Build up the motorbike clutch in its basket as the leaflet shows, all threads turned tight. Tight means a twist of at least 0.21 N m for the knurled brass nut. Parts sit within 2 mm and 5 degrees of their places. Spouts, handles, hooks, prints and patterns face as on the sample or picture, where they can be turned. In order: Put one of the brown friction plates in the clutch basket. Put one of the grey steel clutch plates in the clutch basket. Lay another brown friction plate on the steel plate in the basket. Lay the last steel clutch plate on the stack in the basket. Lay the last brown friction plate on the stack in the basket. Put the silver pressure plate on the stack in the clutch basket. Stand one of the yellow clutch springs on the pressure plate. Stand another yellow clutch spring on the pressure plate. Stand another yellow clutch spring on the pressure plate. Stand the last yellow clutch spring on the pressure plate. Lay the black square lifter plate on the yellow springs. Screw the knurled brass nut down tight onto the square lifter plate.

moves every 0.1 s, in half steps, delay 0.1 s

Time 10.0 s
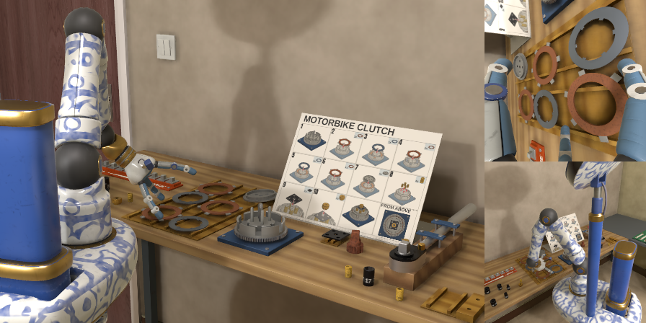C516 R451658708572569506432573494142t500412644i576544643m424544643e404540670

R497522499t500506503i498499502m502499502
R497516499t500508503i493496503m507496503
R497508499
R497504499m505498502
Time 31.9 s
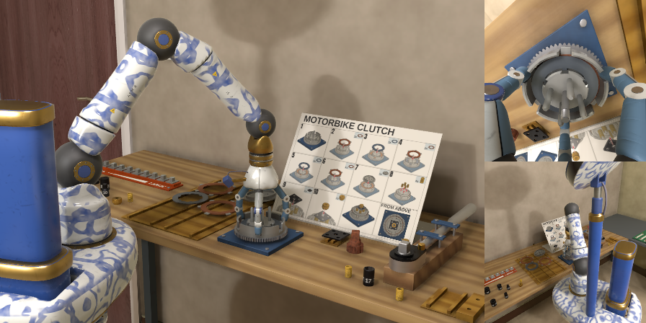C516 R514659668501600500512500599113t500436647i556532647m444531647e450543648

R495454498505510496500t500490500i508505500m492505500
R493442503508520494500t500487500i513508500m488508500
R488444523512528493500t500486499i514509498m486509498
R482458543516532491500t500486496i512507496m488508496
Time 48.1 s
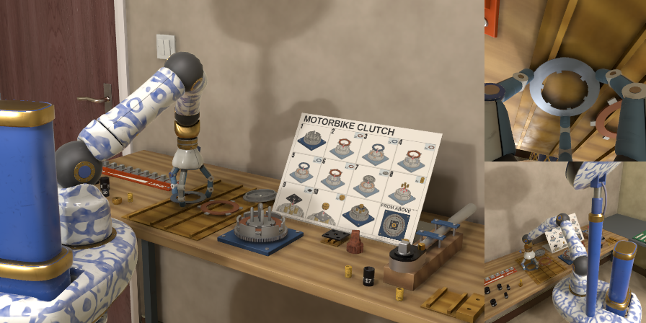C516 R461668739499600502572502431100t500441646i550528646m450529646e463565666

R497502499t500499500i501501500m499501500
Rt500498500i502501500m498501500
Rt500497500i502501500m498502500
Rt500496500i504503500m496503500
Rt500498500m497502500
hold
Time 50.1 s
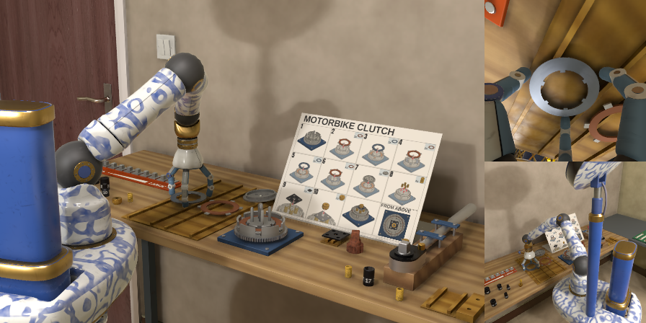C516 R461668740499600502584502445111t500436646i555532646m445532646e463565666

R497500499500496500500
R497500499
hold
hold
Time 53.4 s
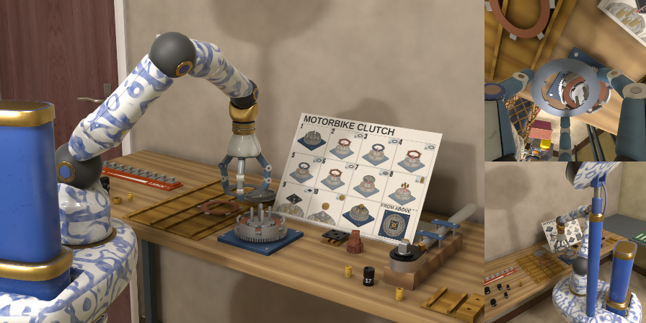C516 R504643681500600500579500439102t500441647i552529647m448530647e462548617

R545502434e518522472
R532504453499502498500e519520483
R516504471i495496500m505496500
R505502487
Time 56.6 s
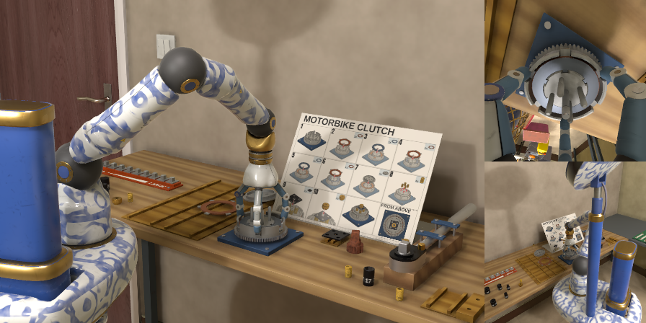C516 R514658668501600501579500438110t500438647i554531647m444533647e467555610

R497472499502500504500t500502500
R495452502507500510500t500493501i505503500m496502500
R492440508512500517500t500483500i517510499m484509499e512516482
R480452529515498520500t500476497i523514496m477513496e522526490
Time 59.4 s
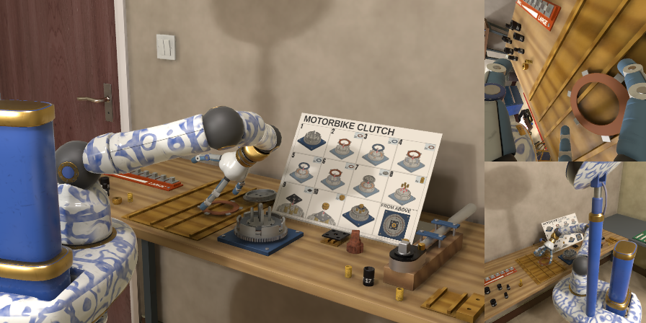C516 R480656721439566545553576462142t500412643i576544643m424544643e487589620

R500526496e508534503
R497520497t500504503i499500501m502499502e507530506
R497514497t500506504i495497504m507496504e505520507
R497508499t500506503i491495504m509495503e504514509
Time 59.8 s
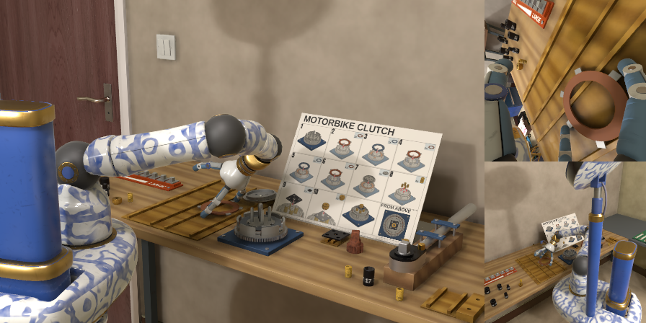C516 R481661721439565545553576462142t500415645i575543644m425542644e488593620

Rt500504501i495497502m506498502e502510510
Rt500503500i496499501m504499501
Ri501502500m502501501
Rt500502500
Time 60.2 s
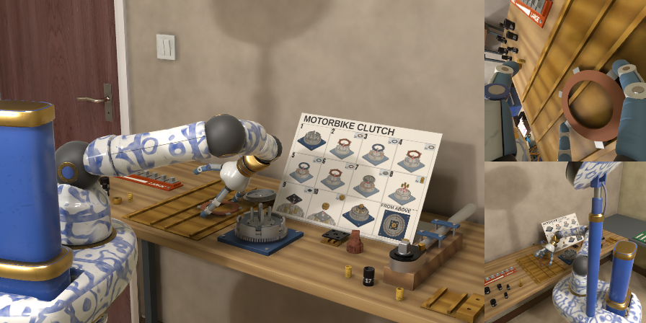C516 R481661721439566545553575462142t500420647i572540646m429539646e488593620

Ri496499501m504500501
Rt500503502i491496503m509497503
Ri491496503
Rt500502501
hold
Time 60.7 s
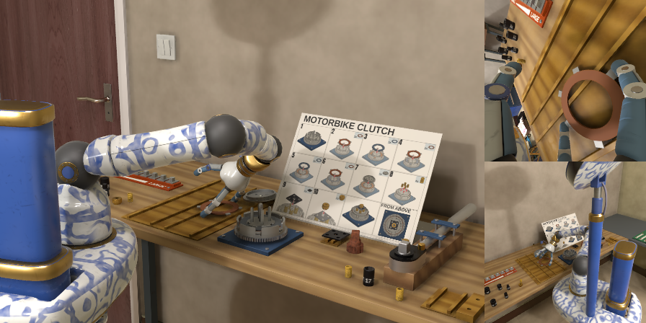C516 R481661721439566545553575462142t500423648i571539646m430538646e488593620

Rt500501500
hold
hold
hold
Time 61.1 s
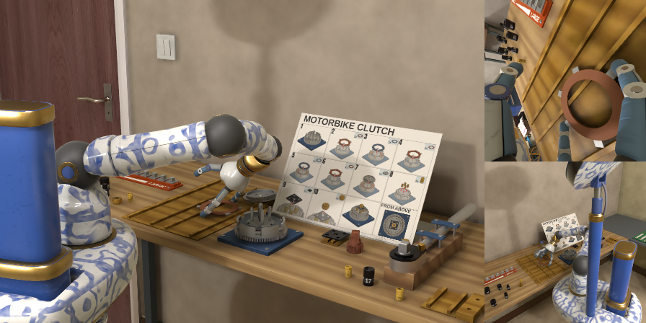C516 R481661721439565545553576462141t500424648i571538646m430538646e488593620

R497490497
R497474497500502500500
R501452488499510498500
R507434477498518496500
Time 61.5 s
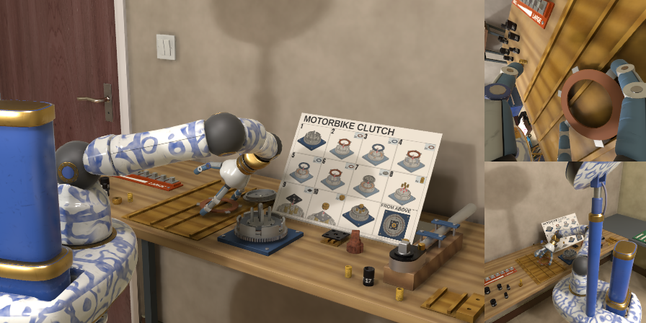C516 R481657721440566546552575461141t500424648i571538646m430538646e487588618

R520432456497520497500e481458452
R534440439497522499500
R543450424498524501500
R545458419500524500500
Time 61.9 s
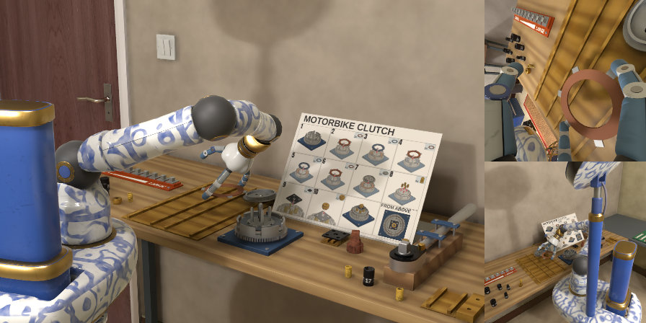C516 R488643710450568554546574451141t500424648i571538646m430538646e480577603

R547468418500524500500
R550480415500524500500e474498441
R550492415500524500500e478510444
R550500415501524502500e481514452
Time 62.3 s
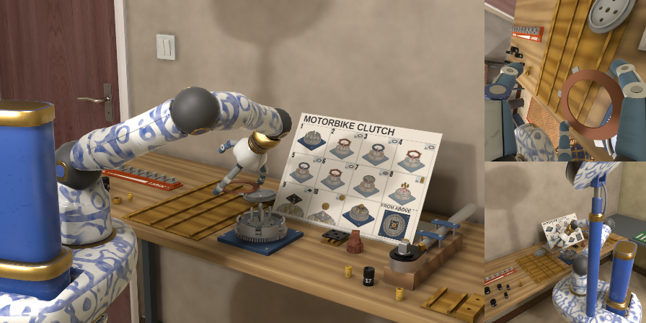C516 R500637692461568563536574443141t500424648i571538646m430538646e472573588

R546502421501520502500e485514461
R539504430503518501500e491516469
R526506449503514501500e496516480
R515506469500508500500e504516494
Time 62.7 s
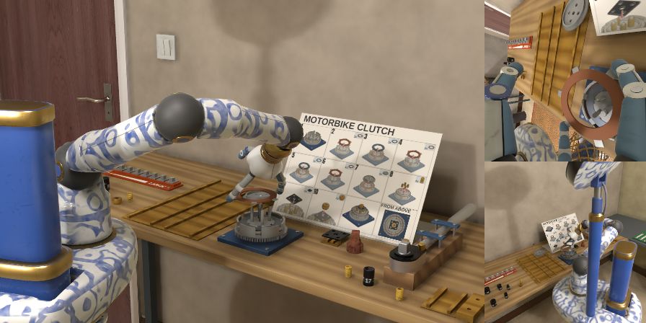C516 R509637677470566568527575439141t500424648i571538646m430538647e467574580

R505504487
hold
R497500499500500500500
hold
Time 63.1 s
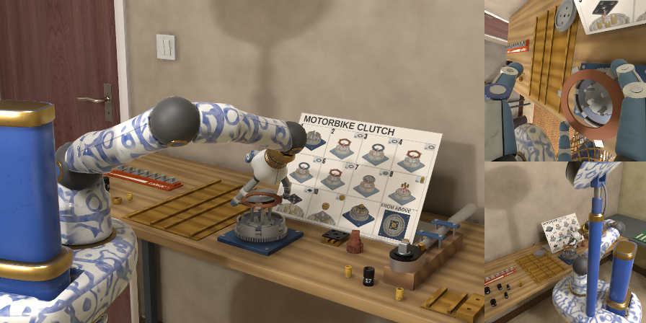C516 R512638673472566569525575438141t500424648i571538646m430538646e466575578

hold
R495510498499500498500
R495524498498500496500
R497540497
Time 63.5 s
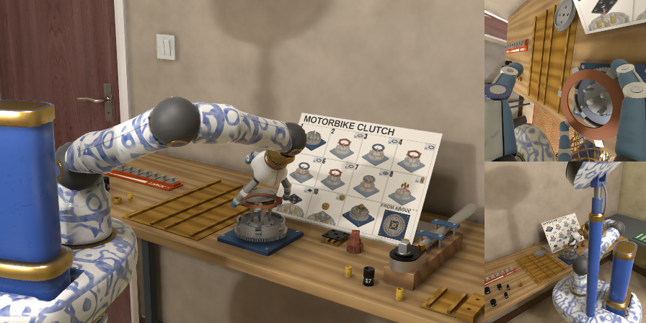C516 R511640673472567569525574438141t500424648i571538646m430538647e466575578

R497552497
R497546499
R497532499
R497524497
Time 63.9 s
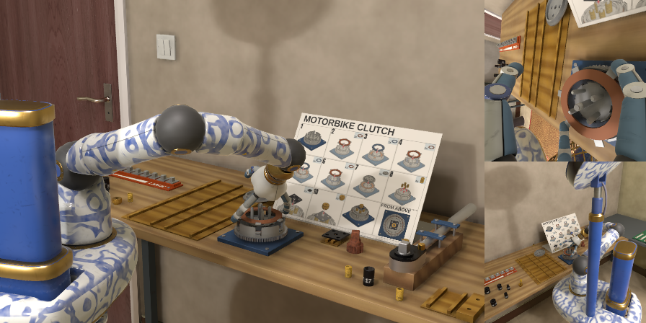C516 R512650673473567569526574438141t500424648i571538646m430538647e469579578

R497520497e516522506
Rt500497499i495500501m504500501e513520505
R497502499t500492497i501503499m499503499
Rt500489496i504505498m495505498
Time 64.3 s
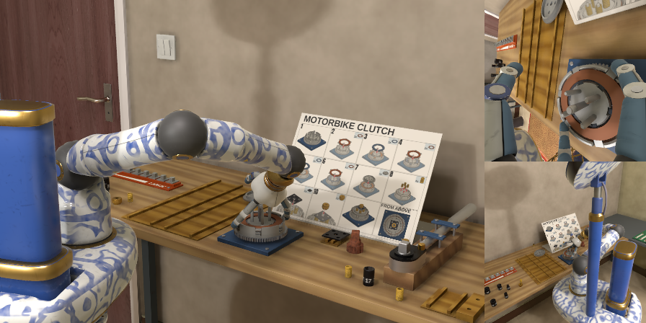C516 R512653673473567569526574438142t500421647i572539646m429539646e469581577

Rt500492496i504505497m495505497
Ri504503498m496504498
Ri502501499m498502499
Rt500499500
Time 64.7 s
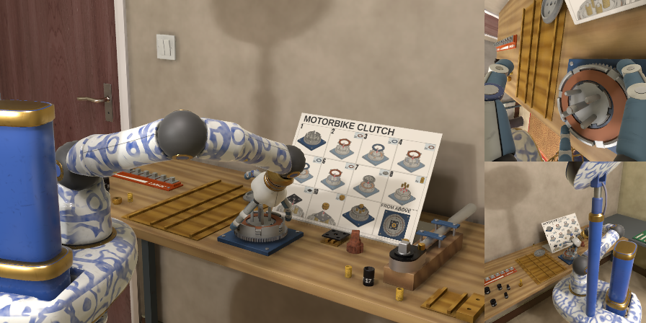C516 R512653673473567569526574438142t500413643i576544643m424544643e469581577

hold
hold
hold
hold
R497488499
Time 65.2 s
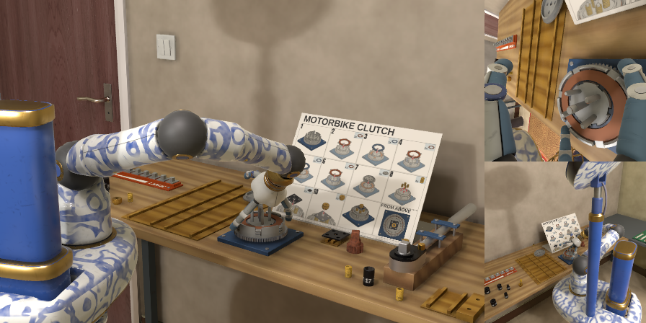C516 R512653673473567569526574438142t500412644i576544643m424544644e469581577

R496474502499502498500t500505503i497499502m504497503
R491466515492502497500t500510503i492496503m509494503
R486466532485502496500t500513502i489494503m513492502
R482478549482504495500i491494502
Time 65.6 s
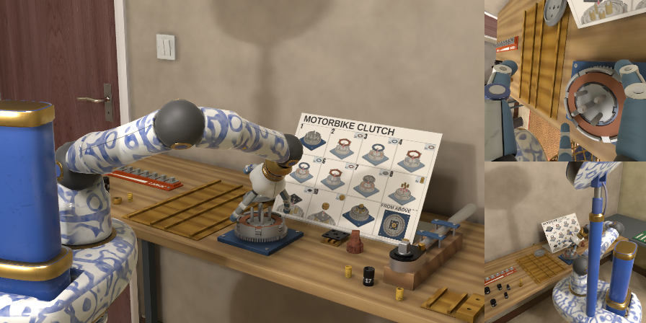C516 R511646677475572565526570433141t500422647i569540646m433539647e468573582

R480490559481506495500t500503500i491495501m509495500e519464568
R480498563481506495500i489494500m510494500
R481500565482504495500t500503500i490494500m511494500
R481498565482504493500t500509500i490494500m510495500
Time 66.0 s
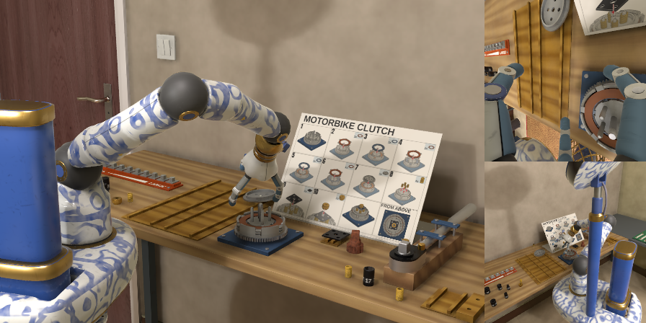C516 R507645691479581555525558423118t500426647i557533647m445531647e470563596

R479498566482506493500t500510500i496498500m505498500
R479498566482506493500t500510500i496498500m503498500
R480498563482506493500t500509500i497498500m501499500e507488585
R481498565483506492500t500498500m503498500
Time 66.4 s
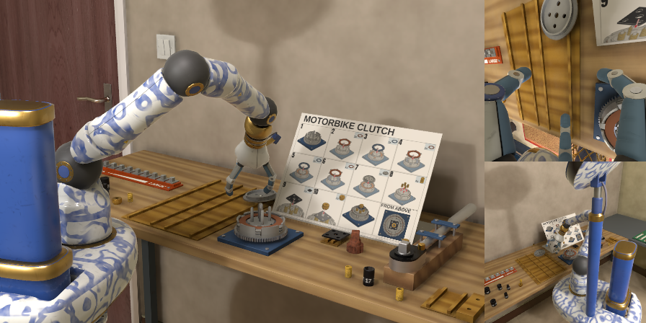C516 R503645705485589543524545414101t500439647i551530647m451529646e469556615

R481500565483506492500t500500501i494496500m506496500
R483500566482506493500t500502500i499499500m500500501
R488502567479506492500t500503499i499499500m500500501
R493506564478506490500t500504499i502501500m497502500
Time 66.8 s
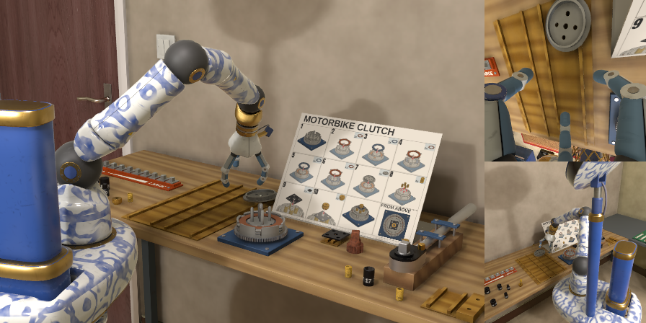C516 R501645718490594532522533408096t500440647i548527647m453527647e467553629

R499510562480506489500i501501500e507534591
R506514559480506489500t500502500e511546589
R513518553481508491500
R517522549480508489500
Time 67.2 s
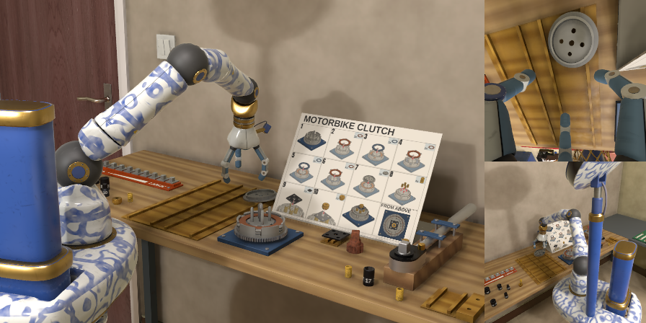C516 R502648732498599516519516403097t500443646i549528647m451528647e467558649

R526526543480506489500
R536530537480506489500
R542532530480506489500
R532526519485504491500
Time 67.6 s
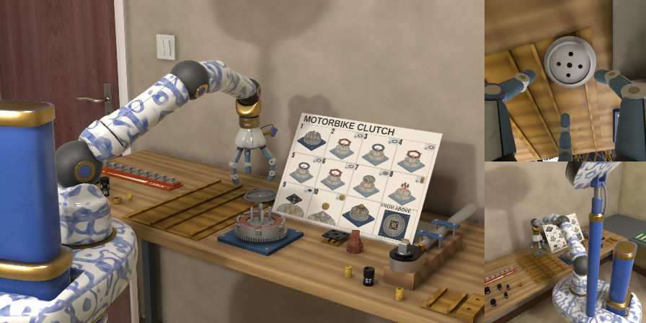C516 R511655742506600498514497401097t500443646i549528647m451528647e465574672

R521520508490502493500
R511512500
hold
hold
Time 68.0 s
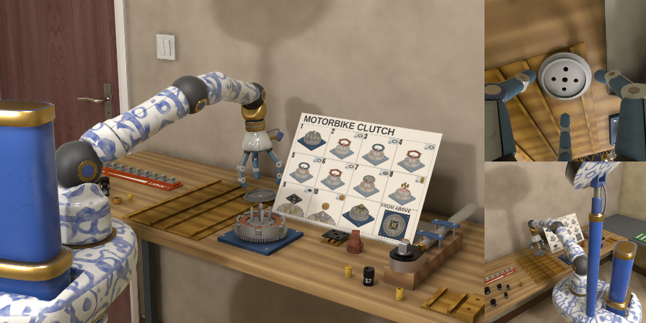C516 R514658743508599493513492401097t500443646i549528647m451528647e465581677

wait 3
R496500495
hold
R496500495
hold
hold
R496512495
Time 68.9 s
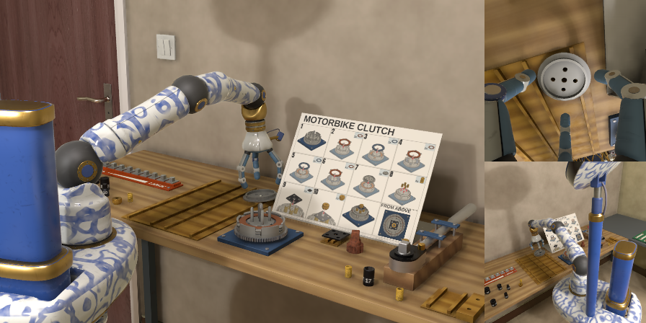C516 R514658743508599494513493401097t500443646i549528647m451528647e465580677

R496524495502502499500
R498532495
R498534495503500501500
R496530495
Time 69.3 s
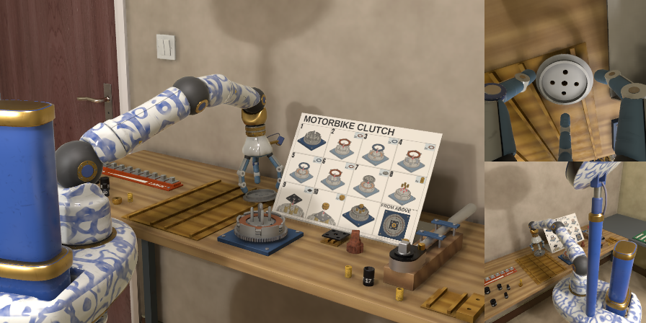C516 R514663742508600494512493401097t500443646i549528647m451528647e466582676

R497522497502500499500
R495512498
hold
hold
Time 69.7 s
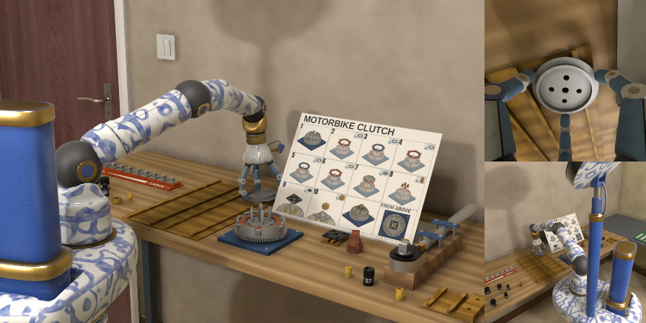C516 R515667743508600495512494401097t500443646i549528647m451528647e466583677

Rt500503500i498499500m502499500
Rt500505500i496498500m504497500
hold
Ri496497500m504497500
Rt500503500i496497500m504498500
Rt500504500i496497500m504498500
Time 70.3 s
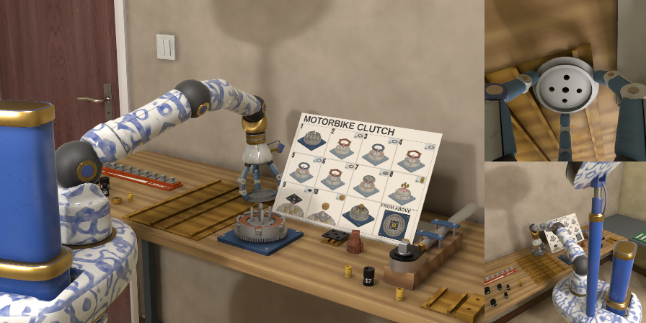C516 R514667743508600495512494401088t500449646i545526647m454526646e466583677

Rt500505500i499500500m505498500
Rt500502500i497498500m503498500
Rt500505500i491495500m509495500
Rt500509499i486492499m514492499
Rt500510499i485491499
Ri485492498m515492498
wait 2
R496490495
R494474496
R486446493502506499500e504492494
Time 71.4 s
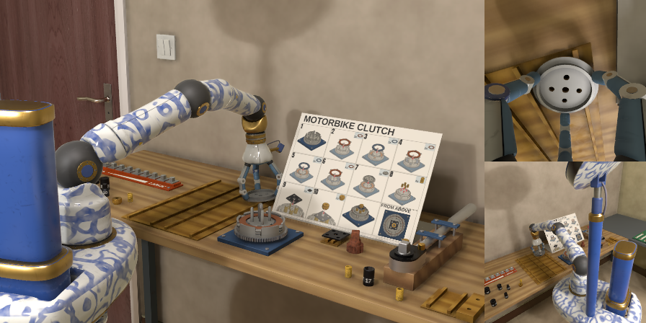C516 R514666742508600495512494401086t500450647i545526647m455526647e466583676

R471428489503512501500
R450428472503514503500
R433438453503516503500
R443450429503518503500
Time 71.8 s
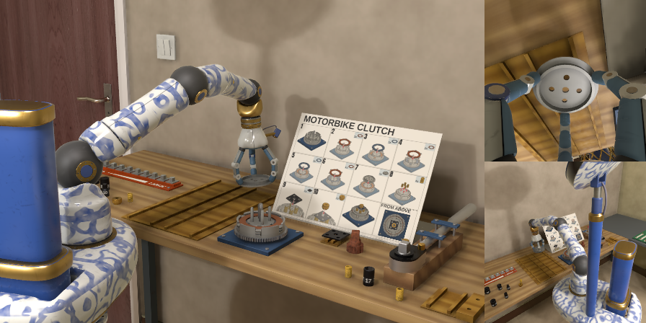C516 R507651739507600497504496400086t500450647i545526647m455526647e463565667

R461462410502518504500
R483472396502518504500e494448426
R500482391502516504500e500462426
R513490391500516504500e501474434
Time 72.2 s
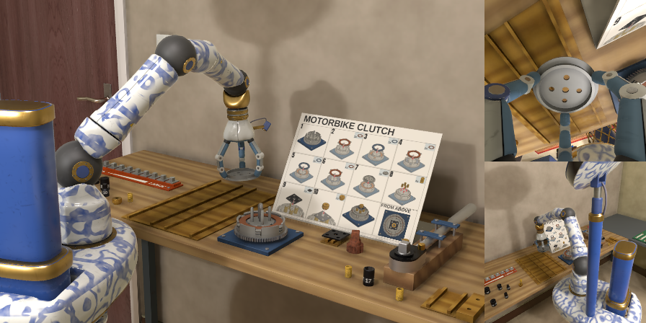C516 R501644722505600498492499400086t500450647i545526647m454526647e459552654

R521494393500514504500e503482442
R525496393502514504500e504488444
R525498393502514504500e503492446
R525498393502514504500e505494452
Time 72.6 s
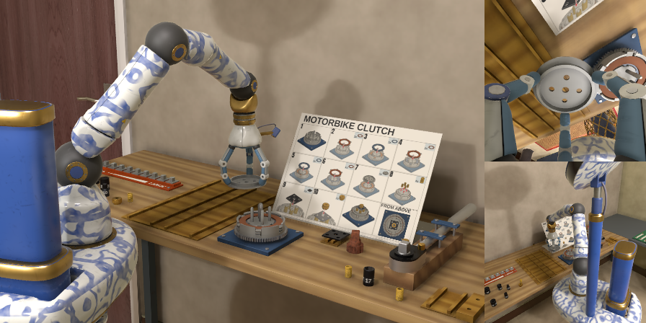C516 R505642699503600499481500402086t500450647i545526647m455526647e456544639

R524498396502514504500e506496454
R523498403501512502500e508502459
R519500415499512503500
R512502438
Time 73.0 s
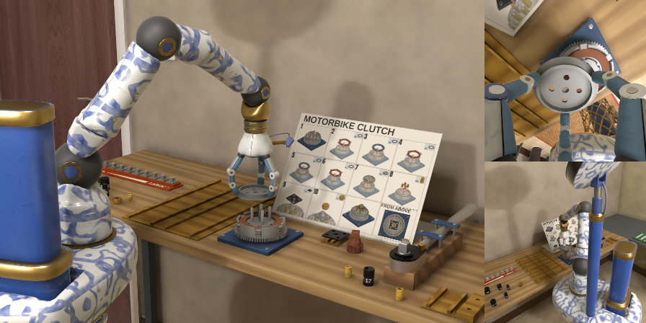C516 R512641674501600501470501405086t500450647i545526647m455526647e452540626

R505504463500504500500
R501504482
hold
hold
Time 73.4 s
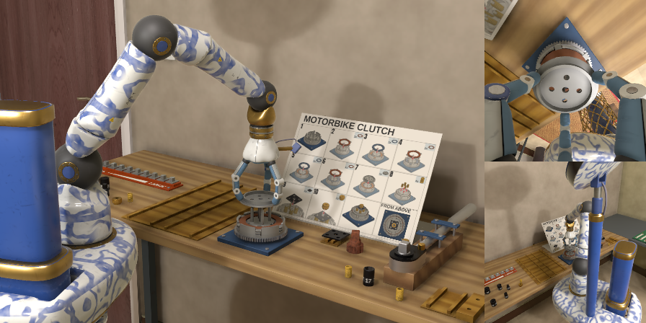C516 R514642667500600501467501406086t500450647i545526647m455526647e452540624

hold
hold
R496504502
R496512506501498497500
R495518504
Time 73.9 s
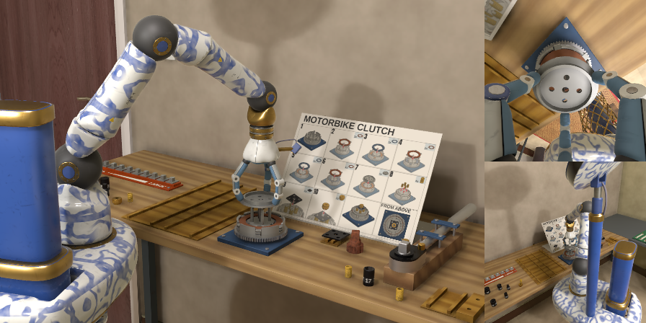C516 R514643668500600501467501405086t500450647i545526647m455526647e452540624

R496522500
R497524499
R497526499
R495534498
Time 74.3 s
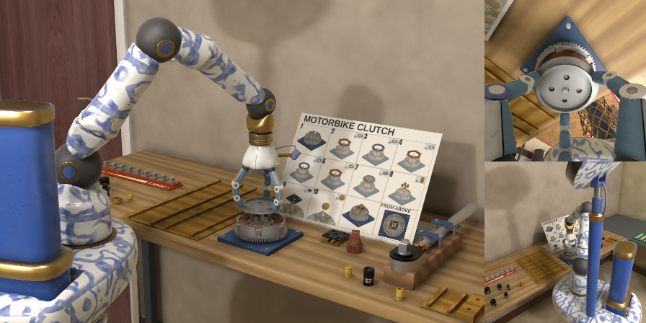C516 R514647668501600501468501405086t500450647i545526647m455526647e454542625

R497538497e538528501
R497530499
R497522499i486492498
R495510498t500506499i490494499m511494499
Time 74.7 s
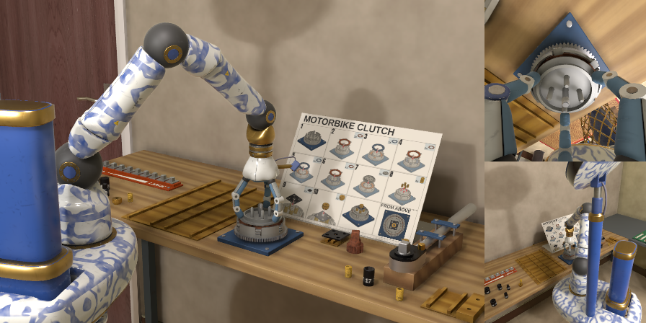C516 R514655668501600501468501405086t500450647i545526647m454526647e458544625

Rt500499500i497498500m503499500
Rt500495500i502501500m498502500
R497500499t500495500i503502500m497502500
Rt500496500m497502500
